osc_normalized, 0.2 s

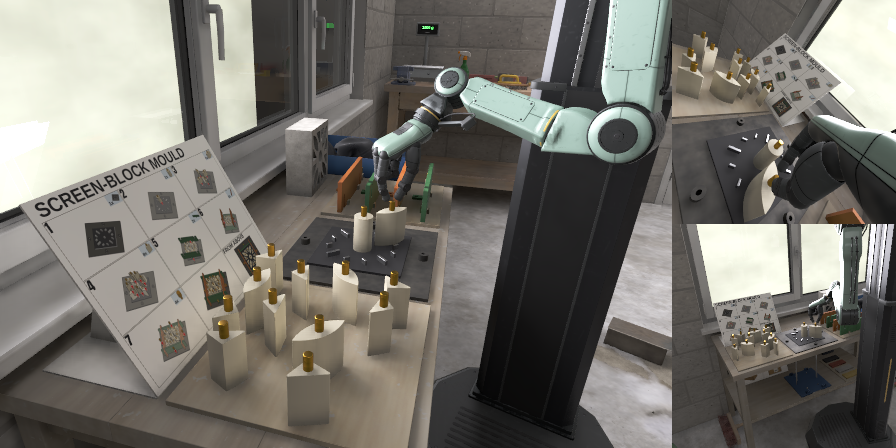R 136 -342 134, 4 -3 -100, 75 -66 5, 3, tips 19 41 148, 22 71 150, 8 54 76, -14 51 68. Base. Camera 1012 54 466, -78 -48 -40, -53 84 2

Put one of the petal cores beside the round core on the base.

[0.132, -0.016, 0.132, 0.010, 0.004, 0.046, 0.86, 0.000, -0.010, 0.000, -0.003, 0.012, 0.000, 0.000, 0.000, 0.010, 0.000, -0.004, 0.019, 0.000, 0.000, 0.000]
